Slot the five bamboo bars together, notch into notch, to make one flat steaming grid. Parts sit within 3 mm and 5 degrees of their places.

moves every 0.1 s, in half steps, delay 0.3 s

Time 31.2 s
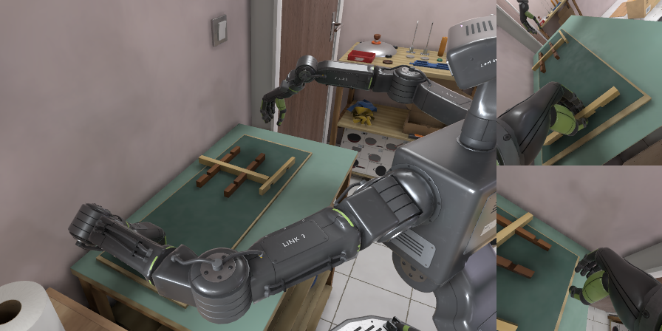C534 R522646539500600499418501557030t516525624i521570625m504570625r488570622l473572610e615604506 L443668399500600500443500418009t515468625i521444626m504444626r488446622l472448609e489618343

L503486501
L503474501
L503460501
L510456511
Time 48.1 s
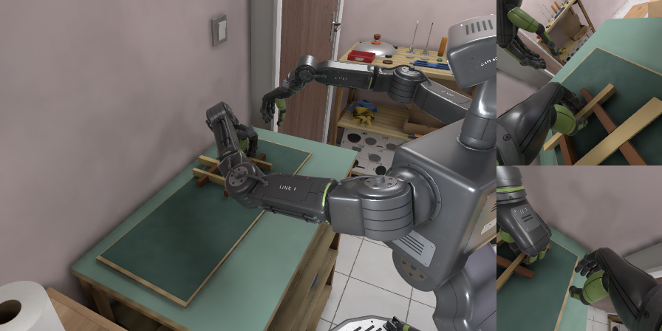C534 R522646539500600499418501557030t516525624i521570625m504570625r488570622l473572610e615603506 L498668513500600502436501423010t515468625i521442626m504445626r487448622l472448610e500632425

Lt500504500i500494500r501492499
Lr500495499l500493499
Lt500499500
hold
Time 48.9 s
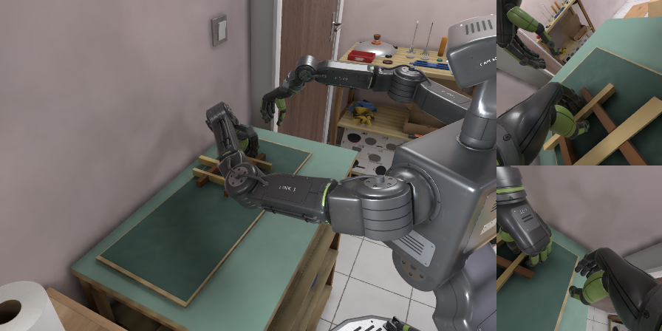C534 R522646539500600499418501557030t516525624i521570625m504570625r488570622l473572610e615603506 L498668513500600502436501423029t515476625i521431626m504431625r487430621l472428609e500632425

L515422471
L530416440
L540420415e456492434
L544428405499500498500
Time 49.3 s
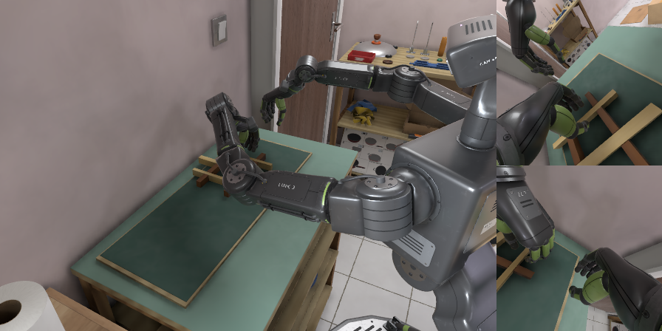C534 R522646539500600499418501557030t516525624i521570625m504570625r488570622l473572610e615603506 L499658511500600502436501423029t515475625i521431626m504431625r487430621l472428609e498629424

L541448413
L535472429
L525490453
L515496475
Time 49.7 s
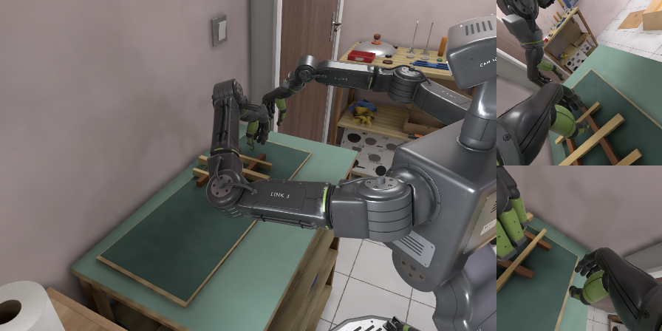C534 R522646539500600499418501557030t516525624i521570625m504570625r488570622l473572610e615603506 L507642494500600502436502423029t515475625i521431626m504431625r487430621l472428609e490627411

L508498490
hold
hold
hold
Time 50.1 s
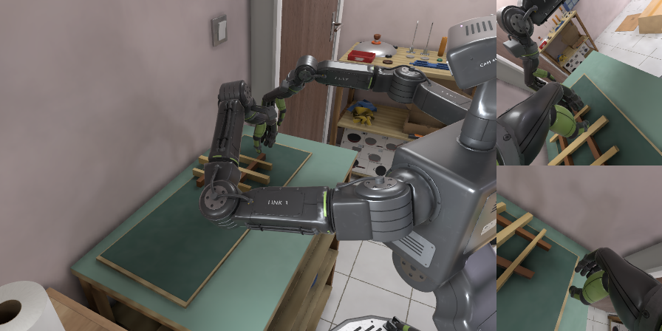C534 R522646539500600499418501557030t516525624i521570625m504570625r488570622l473572610e615603506 L511640485500600502436501423029t515475625i521431626m504431625r487430621l472428609e487628403

hold
hold
hold
hold
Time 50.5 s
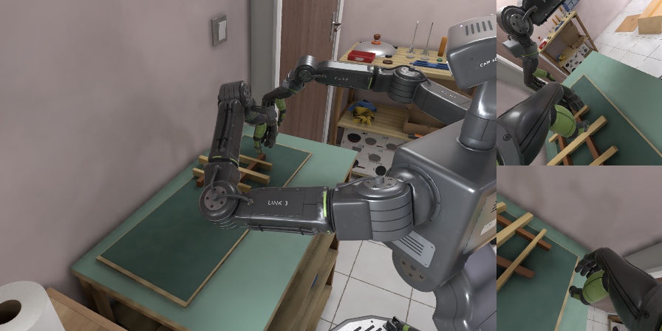C534 R522646539500600499418501557030t516525624i521570625m504570625r488570622l473572610e615603506 L511641485500600502436501423029t515475625i521431626m504431625r487430621l472428609e487628403

hold
hold
hold
hold
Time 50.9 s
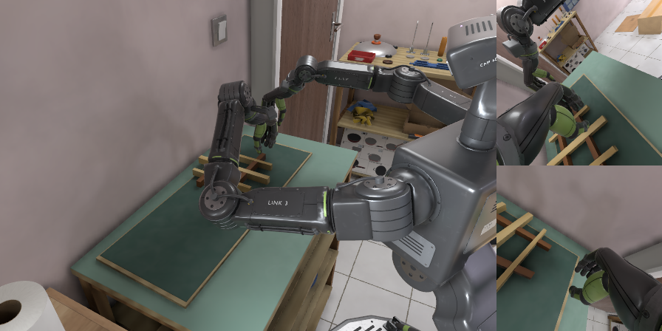C534 R522646539500600499418501557030t516525624i521570625m504570625r488570622l473572610e615603506 L511641485500600502436501423029t515475625i521431626m504431625r487430621l472428609e487628403

done
